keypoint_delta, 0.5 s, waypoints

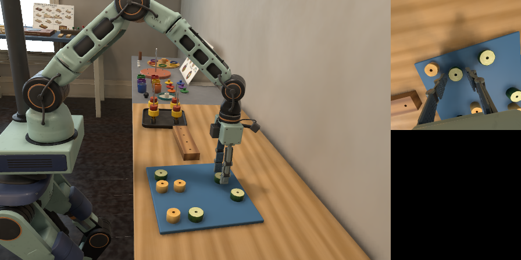R 132 531 850, 0 100 -1, 22 -1 -97, 56. Base. Camera 578, 4 42 91, 100 -9 0

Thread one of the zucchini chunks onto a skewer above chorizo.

R499507499507499481498500522 B500500500
